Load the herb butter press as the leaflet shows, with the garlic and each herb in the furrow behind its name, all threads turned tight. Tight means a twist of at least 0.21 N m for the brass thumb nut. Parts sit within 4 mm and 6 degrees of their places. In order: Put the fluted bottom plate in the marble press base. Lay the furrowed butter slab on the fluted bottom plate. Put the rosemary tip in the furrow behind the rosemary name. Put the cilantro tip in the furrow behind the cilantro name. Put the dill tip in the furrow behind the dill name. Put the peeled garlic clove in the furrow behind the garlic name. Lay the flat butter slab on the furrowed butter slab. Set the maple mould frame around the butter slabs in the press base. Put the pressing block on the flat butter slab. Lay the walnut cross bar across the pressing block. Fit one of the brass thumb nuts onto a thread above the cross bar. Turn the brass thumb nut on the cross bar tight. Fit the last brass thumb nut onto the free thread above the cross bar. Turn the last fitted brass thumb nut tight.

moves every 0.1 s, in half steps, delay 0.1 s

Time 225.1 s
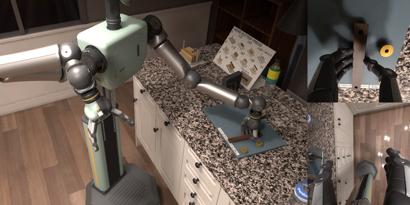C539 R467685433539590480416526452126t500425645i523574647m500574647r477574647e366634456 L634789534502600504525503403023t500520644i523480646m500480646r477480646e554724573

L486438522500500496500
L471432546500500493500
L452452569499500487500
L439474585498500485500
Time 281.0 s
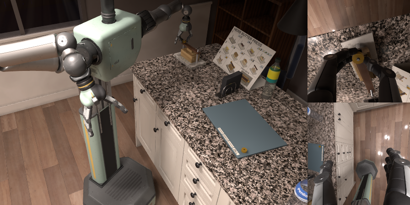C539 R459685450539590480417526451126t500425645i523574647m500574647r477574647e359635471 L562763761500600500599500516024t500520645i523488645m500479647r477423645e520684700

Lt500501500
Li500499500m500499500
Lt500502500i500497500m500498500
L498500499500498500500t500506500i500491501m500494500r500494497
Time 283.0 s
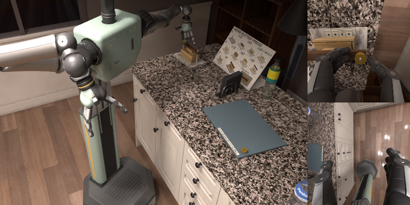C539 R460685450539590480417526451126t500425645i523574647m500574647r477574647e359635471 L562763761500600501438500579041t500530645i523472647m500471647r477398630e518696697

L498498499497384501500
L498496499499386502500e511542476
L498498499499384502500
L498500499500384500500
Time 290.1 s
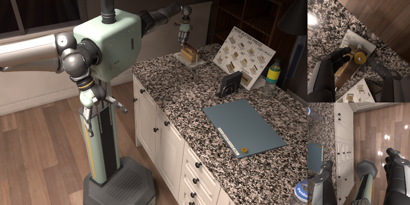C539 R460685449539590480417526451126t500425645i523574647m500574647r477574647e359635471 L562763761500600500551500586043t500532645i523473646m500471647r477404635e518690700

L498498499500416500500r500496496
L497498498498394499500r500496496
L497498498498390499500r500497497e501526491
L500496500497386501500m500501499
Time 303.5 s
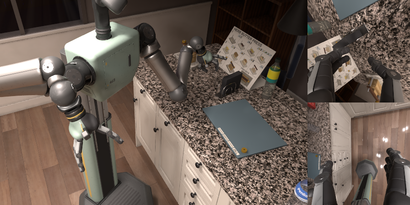C539 R458685411539590480416526451126t500425645i523574647m500574647r477574647e358635434 L593747633547586520412547508044t500532645i523470647m500469647r477398629e535737559

L541518403480484502500e452528498
L538520403481482504500e457526508
L535520401482482505500e471516505
L533522400482484505500
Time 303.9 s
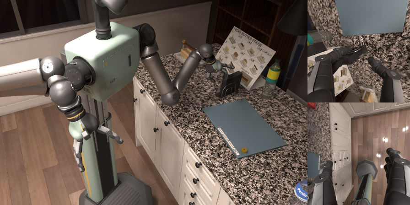C539 R458685411539590481417526451126t500425645i523574647m500574647r477574647e358635434 L601751612543589514411544490044t500532645i523470647m500469647r477398629e525742559

L533522400484484506500
L530524401485482509500
L527524401485480509500
L525526402486480510500e508498503
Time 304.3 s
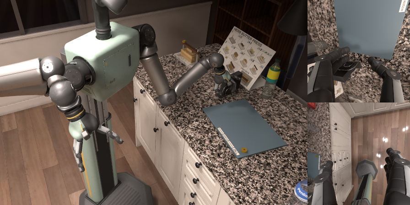C539 R458685411539590480417526451126t500425645i523574647m500574647r477574647e358635434 L608757589536593510411537474044t500532645i523470647m500469647r477398629e522744560

L523528401488482511500e516494501
L522526402489482510500e518492502
L521528400490480512500
L518530400490480512500
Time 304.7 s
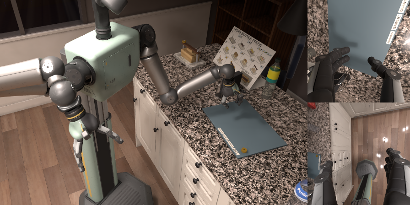C539 R458685411539590480417526451126t500425645i523574647m500574647r477574647e358635434 L614763566527596506413527458044t500532645i523470647m500469647r477398629e525743561

L518532400491480513500
L517532402491480513500
L517530402491480513500
L518530400491480513500
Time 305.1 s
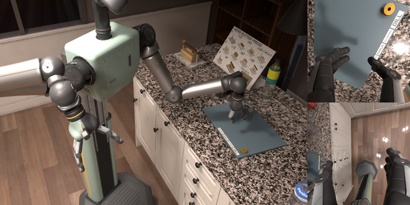C539 R458685411539590480417526451126t500425645i523574647m500574647r477574647e358635434 L618770544516599504419515444044t500532645i523470647m500469647r477398629e532739561

L517528402494480513500
L516528404494482513500
L515528413495482511500
L512524436495486508500
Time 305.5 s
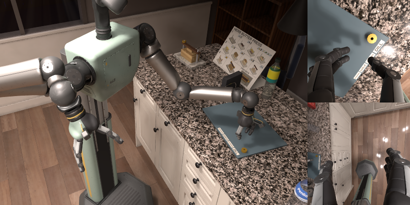C539 R458685411539590480417526451126t500425645i523574647m500574647r477574647e358635434 L622778519503600502428503430044t500532645i523470647m500469647r477398629e544728557

L508520462497492505500
L502510485
hold
hold
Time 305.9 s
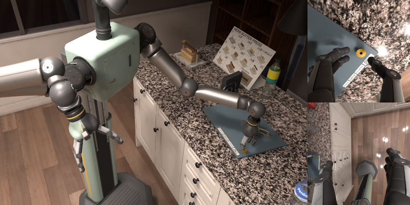C539 R458685411539590481417526451126t500425645i523574647m500574647r477574647e358635434 L623782511499600501432500426044t500532645i523470647m500469647r477398629e548724555

hold
L496506500498504499500
L494516498498510499500
L495528497498514499500e508494505
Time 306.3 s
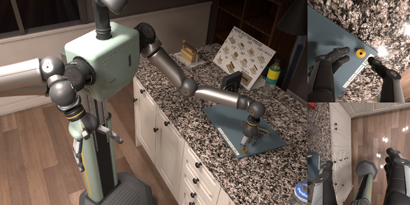C539 R458685411539590480417526451126t500425645i523574647m500574647r477574647e358635434 L623783511500600500431500427044t500532645i523470647m500469647r477398629e547724555

L495534497498514499500e512490508
L496532500e508494505
L498524503
L500512504
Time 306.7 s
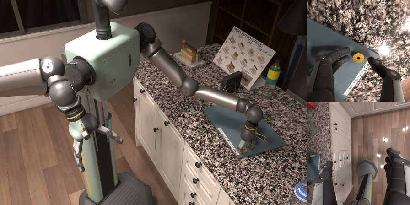C539 R458685411539590481417526451126t500425645i523574647m500574647r477574647e358635434 L622790510500600500425500434044t500532645i523470647m500469647r477398629e549724557

hold
hold
L497498501t500498500i500502500m500502500
L498498499500502500500t500494500i500505500m500505500
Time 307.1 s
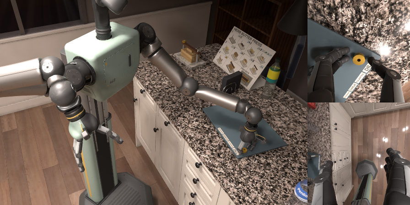C539 R458685411539590480417526451126t500425645i523574647m500574647r477574647e358635434 L622791510500600500425500433044t500532645i523470647m500470647r477398629e549724557

Lt500491500i500509500m500509500
Lt500489500i500511500m500511500
Lt500497500i500501500m500502500
Lt500494498i500503499m500504499r500502502
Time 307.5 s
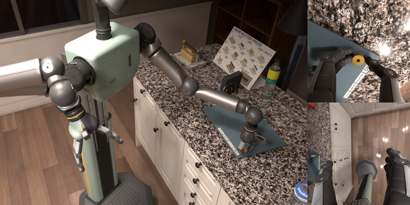C539 R458685411539590481417526451126t500425645i523574647m500574647r477574647e358635434 L622791509500600500425500434027t500523645i523480647m500479647r477398629e549723556

Lt500493497i500504498m500505498r500505505
Lt500491497i500507498m500507498r500506505
Lt500493498i500505499r500506505
Lr500506505
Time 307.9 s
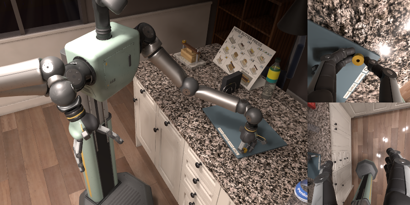C539 R458685411539590481417526451126t500425645i523574647m500574647r477574647e358635434 L622791509500600500425500434024t500520644i523484645m500479646r477403634e549723556

Lt500495499m500508498r500507505
Lr500507505
hold
L499496502r500505503
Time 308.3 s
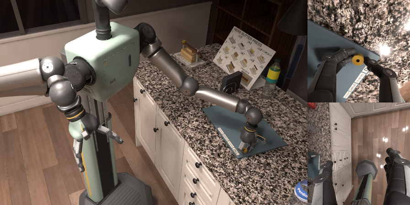C539 R458685411539590481417526451126t500425645i523574647m500574647r477574647e358635434 L622791509500600500425500434024t500520644i523485645m500478647r477410639e549723556

L499492502
L499486502
L498472503500498500500t500494498i500501500r500503502
L496456510500496500500
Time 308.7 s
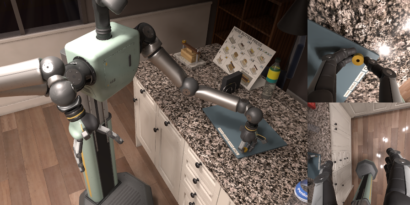C539 R458685411539590480417526451126t500425645i523574647m500574647r477574647e358635434 L622789509500600500425500434024t500520644i523485645m500478647r477414642e549723556

L493442533501484498500
L487434561500472496500
L483446586503460492500m500509497r500499499
L481464601503450492500
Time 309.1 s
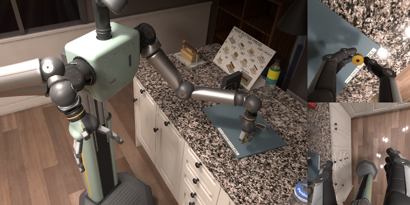C539 R458685411539590481417526451126t500425645i523574647m500574647r477574647e358635434 L620776521504600501440503420023t500520644i523486645m500478647r477416643e540732557

L482476607501448491500
L482478610500448488500m500509498r500502501
L482480610500448488500
L481480609499448490500e466528538
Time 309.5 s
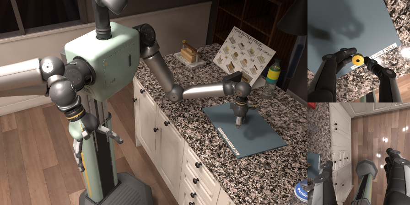C539 R458685411539590481417526451126t500425645i523574647m500574647r477574647e358635434 L617771542511599503472506404023t500520644i523486645m500478647r477416643e532739563

L482478607498448489500e470524536
L482478607496448488500r500502501e470522540
L482480610497448486500e470520543
L481480609494448487500
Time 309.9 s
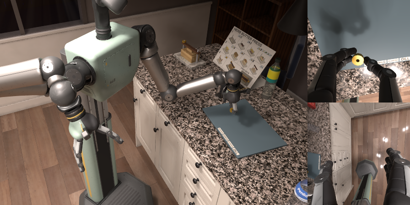C539 R458685411539590481417526451126t500425645i523574647m500574647r477574647e358635434 L613767565518598507512504401023t500520644i523486645m500478647r477418644e525745571

L482480607494448487500
L482478610492448486500
L482478607492450486500
L482480607491450485500
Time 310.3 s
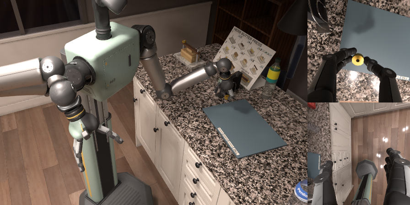C539 R458685411539590480417526451126t500425645i523574647m500574647r477574647e358635434 L609762589525596510549496413023t500520644i523486645m500478647r477419644e518749580

L481480609491450485500
L480478610489450484500e488504519
L480478610489450484500e494502513
L481478609486450484500e498500515
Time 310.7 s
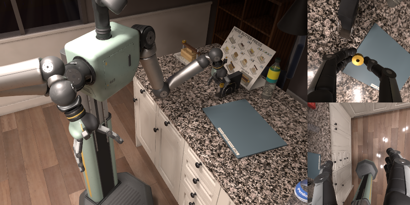C539 R458685411539590480417526451126t500425645i523574647m500574647r477574647e358635434 L606758613532594513577482439023t500520644i523486645m500478647r477419644e514750585

L482480607485450483500e501498517
L481480609486452481500e508496514
L479480603487454483500e513496513
L482480595486458484500e516494515
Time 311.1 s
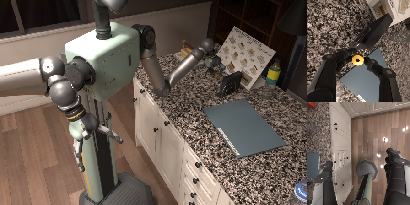C539 R458685411539590480417526451126t500425645i523574647m500574647r477574647e358635434 L602754636539591515590466473023t500520644i523486645m500478647r477419644e515750587

L485484576489466488500e516492515
L491490551494476491500e511494512
L494494527496488495500e504498509
L496496510e500500504
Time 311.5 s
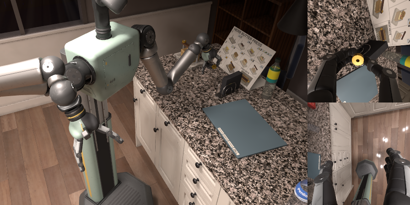C539 R458685412539590480417526451126t500425645i523574647m500574647r477574647e358635434 L600751651543588518590457497023t500520644i523486645m500478647r477419644e519748589

Le496500502
L497500501502500501500
hold
Lt500495499m500510497r500501500
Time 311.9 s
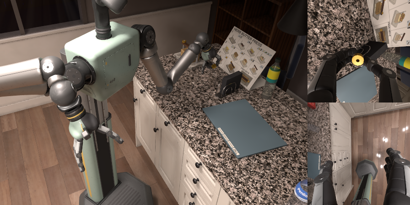C539 R458685411539590480417526451126t500425645i523574647m500574647r477574647e358635434 L599751651543589518590457497023t500520644i523486645m500478647r477419644e519748590

B499500500
B492505500
Lr500503501 B480514501
B468522501
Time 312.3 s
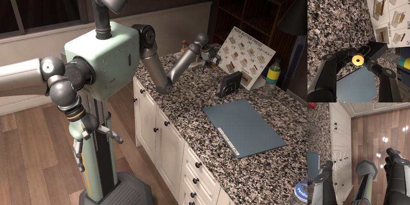C539 R458686413539590481417526451126t500425645i523574647m500574647r477574647e357635438 L598750653543588519590457497023t500520645i523486645m500479647r477421644e517748594

L495502516 B459528502
B457529502
B462526502
B472519501
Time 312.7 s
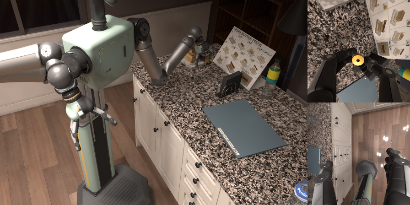C539 R450684436540590480417526451126t500425645i523574647m500574647r477574647e351635454 L590751676543589518590457498023t500520645i523486645m500479647r477423645e512748610

B486510500
hold
hold
hold
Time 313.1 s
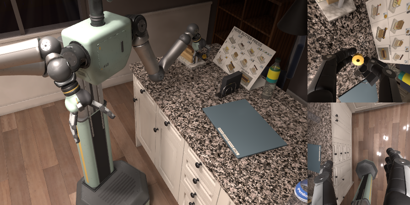C539 R449685440539590481417526451126t500425645i523574647m500574647r477574647e349635462 L588751681543589518590457497023t500520645i523486645m500479647r477423645e508748620

hold
hold
hold
hold
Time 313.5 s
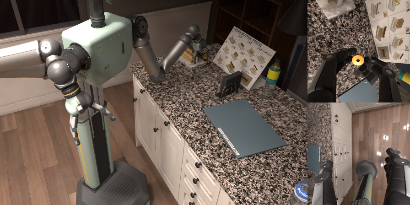C539 R449685441539590480417526451126t500425645i523574647m500574647r477574647e349635462 L588751681543589518590457498023t500520645i523486645m500479647r477423645e508748619

hold
hold
L499498502
L494498520501500503500
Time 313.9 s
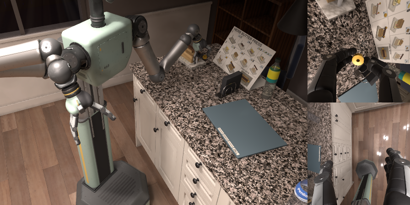C539 R449685440539590481417526451126t500425645i523574647m500574647r477574647e349635462 L589751680543589519590457497023t500520645i523486645m500479647r477423645e508748619

L492498542500500507500
L492500568501498513500
L490502586501498517500
L488502599496498521500
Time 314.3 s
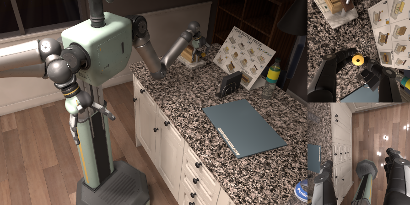C539 R449685440539590481417526451126t500425645i523574647m500574647r477574647e349635462 L587751691536591519593464498023t500520645i523486645m500479647r477423645e511746626

L490504601491498525500
L491504594486500529500
L490504589483500530500
L491504577484500528500
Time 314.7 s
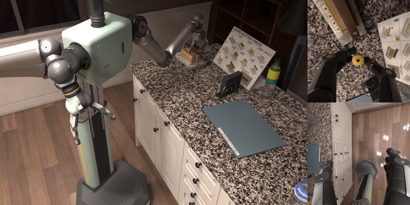C539 R449685440539590481417526451126t500425645i523574647m500574647r477574647e349635462 L585753712517598511599483500023t500520645i523486645m500479647r477423645e519736645

L491504566484500525500
L491508547488500518500
L493514526493500510500
L496510509
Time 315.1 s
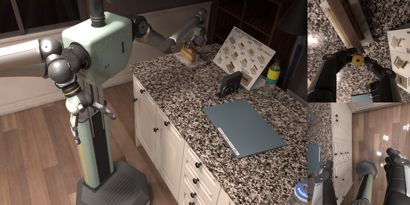C539 R449685440539590481417526451126t500425645i523574647m500574647r477574647e349635462 L584755725500600501600500501023t500520645i523486645m500479647r477423645e525722660

hold
hold
hold
hold
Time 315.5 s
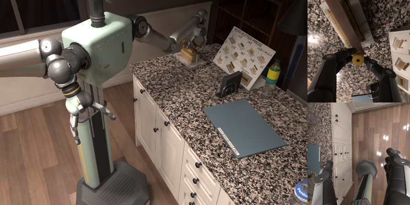C539 R449685440539590481417526451126t500425645i523574647m500574647r477574647e349635462 L584756725499600500600501501023t500520645i523486645m500479647r477423645e525720662

hold
hold
L494496501
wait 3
L500500500
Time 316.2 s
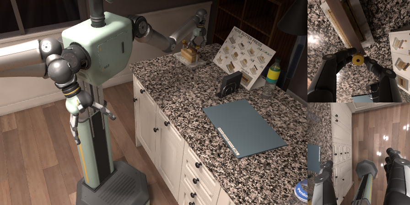C539 R449685440539590481417526451126t500425645i523574647m500574647r477574647e349635462 L583756726499600500600501501023t500520645i523486645m500479647r477423645e525720662

L502504501
L501506503
L501506503
L501506503
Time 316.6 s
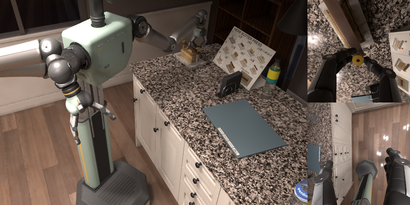C539 R449685440539590481417526451126t500425645i523574647m500574647r477574647e349635462 L584757726499600500600501501023t500520645i523486645m500479647r477423645e525720662

L500508500
L498510499
L496510500
L496508500
